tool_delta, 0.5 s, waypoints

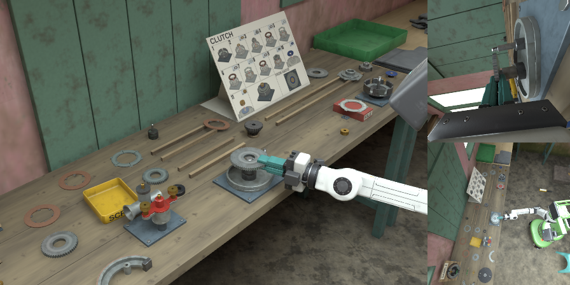R 121 728 1062, -89 0 46, 0 100 0, 8. Base. Camera 1625, -1 53 85, 100 2 0

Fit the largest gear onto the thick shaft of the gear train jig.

R500517500501499500492 B500500500
